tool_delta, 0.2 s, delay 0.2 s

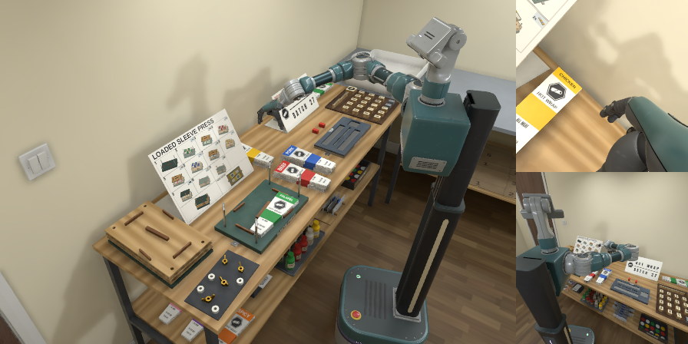R 55 912 1529, 4 100 9, -86 -2 50, 95, tips 15 -8 124, 24 101 125, 6 102 125, -10 40 66, -22 39 59. Base. Camera 1062, 0 61 79, 100 0 0

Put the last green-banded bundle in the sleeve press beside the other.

R411551493501507499501t500500500i500500500m500500500r500500500l500500500 B500500500
